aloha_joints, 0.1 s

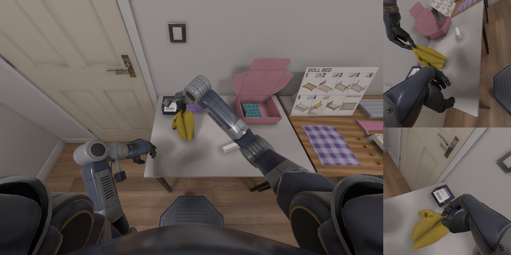R joints 2 48 -46 86 23 -85 23, 535 45 995, -1 0 -100, 89 45 -1, 0, tips 16 42 123, 23 55 125, 6 53 125, -10 43 56, -22 42 51. L joints -4 -8 27 125 40 -102 -59, 320 199 912, 0 0 -100, -64 77 0, 30, tips 15 -24 124, 21 -69 125, 4 -70 125, -13 -69 121, -28 -72 110. Torso joints 637. Base. Head 0 56. Camera 104 0 1486, 56 0 -83, 0 -100 0
[-0.067, -0.147, 0.474, 2.184, 0.696, -1.773, -1.028, 0.31, 0.015, -0.024, 0.124, 0.021, -0.069, 0.125, 0.004, -0.070, 0.125, -0.013, -0.069, 0.121, -0.028, -0.072, 0.110, 0.037, 0.846, -0.811, 1.509, 0.394, -1.478, 0.401, 0.00, 0.016, 0.042, 0.123, 0.023, 0.055, 0.125, 0.006, 0.053, 0.125, -0.010, 0.043, 0.056, -0.022, 0.042, 0.051, 0.637, 0.000, 0.000, 0.000, 0.000, 0.978]

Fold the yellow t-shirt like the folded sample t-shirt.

[-0.067, -0.147, 0.474, 2.184, 0.696, -1.773, -1.028, 0.32, 0.015, -0.024, 0.124, 0.021, -0.068, 0.125, 0.004, -0.069, 0.125, -0.013, -0.069, 0.121, -0.028, -0.071, 0.109, 0.033, 0.854, -0.809, 1.494, 0.470, -1.434, 0.290, 0.00, 0.016, 0.049, 0.121, 0.022, 0.050, 0.124, 0.006, 0.050, 0.123, -0.010, 0.043, 0.056, -0.021, 0.041, 0.051, 0.637, 0.000, 0.000, 0.000, 0.000, 0.978]
